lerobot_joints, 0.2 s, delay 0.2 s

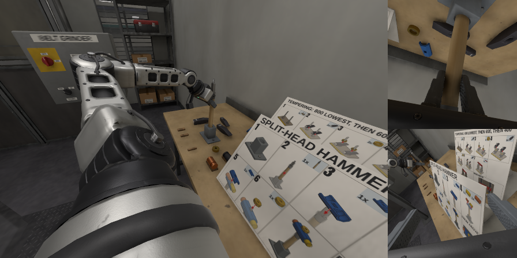R joints 38 43 -6 133 -83 75 15, 366 -101 315, 30 88 -37, 84 -43 -34, 110. L joints 46 111 -56 98 101 -36 4, 412 606 207, 69 15 -71, -21 98 0, 25. Torso joints 330. Base. Head 66 33. Camera 77 81 463, 34 76 -55, 91 -41 0
{"right_j1.pos": 37.9, "right_j2.pos": 43.4, "right_j3.pos": -5.9, "right_j4.pos": 133.1, "right_j5.pos": -83.4, "right_j6.pos": 75.3, "right_j7.pos": 14.7, "right_grip.pos": 100, "left_j1.pos": 46.1, "left_j2.pos": 111.2, "left_j3.pos": -55.7, "left_j4.pos": 97.6, "left_j5.pos": 100.9, "left_j6.pos": -35.7, "left_j7.pos": 3.8, "left_grip.pos": 22, "t1.pos": 330.3, "forward.pos": 0.0, "left.pos": 0.0, "turn_left.pos": 0.0, "pan.pos": 65.8, "tilt.pos": 33.4}

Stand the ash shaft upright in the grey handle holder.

{"right_j1.pos": 37.9, "right_j2.pos": 43.4, "right_j3.pos": -5.9, "right_j4.pos": 133.2, "right_j5.pos": -83.4, "right_j6.pos": 75.3, "right_j7.pos": 14.6, "right_grip.pos": 100, "left_j1.pos": 45.8, "left_j2.pos": 111.1, "left_j3.pos": -57.4, "left_j4.pos": 98.0, "left_j5.pos": 100.5, "left_j6.pos": -33.7, "left_j7.pos": 4.0, "left_grip.pos": 0, "t1.pos": 330.4, "forward.pos": -0.2, "left.pos": 0.0, "turn_left.pos": 0.0, "pan.pos": 65.8, "tilt.pos": 33.4}
